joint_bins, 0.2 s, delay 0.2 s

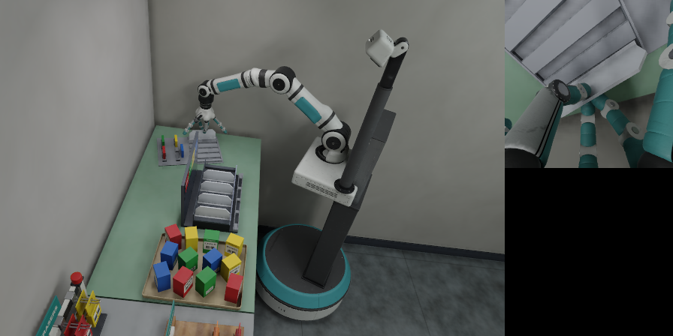R joints -3 52 68 0 60 54, 733 40 68, 0 -1 -100, 64 -77 1, 2, tips 0 -9 146, 108 -35 133, 6 6 147, -6 7 148, -108 -35 133. Torso joints 683. Base. Camera -79 1442 1228, 26 -71 -65, -89 -44 13

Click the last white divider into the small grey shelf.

124 118 138 130 129 133 0 128 128 128 126 129 129 128 128 128 128 128 128 131 129 129 128 128 128 128
